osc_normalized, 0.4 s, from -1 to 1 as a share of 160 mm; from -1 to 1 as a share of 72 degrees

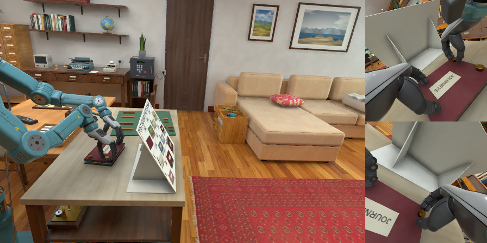R 494 -151 843, 0 0 -100, 66 -75 0, 26, tips 15 26 124, 24 67 126, 7 68 126. L 552 -7 842, -21 -27 -94, -66 74 -6, 59, tips 18 -10 124, 21 -83 125, 5 -84 125. Base. Camera 293 -1109 1388, 49 79 -36, 86 -51 6

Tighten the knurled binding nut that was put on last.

[0.002, 0.000, -0.003, -0.004, -0.001, 0.531, 0.45, 0.000, 0.000, 0.000, 0.000, 0.000, 0.000, 0.000, 0.000, 0.000, 0.000, 0.000, 0.000, 0.000, 0.000, 0.000, -0.22, 0.000, 0.000, 0.000, 0.000, 0.000, 0.000, 0.000, 0.000, 0.000, 0.000, 0.000, 0.000]
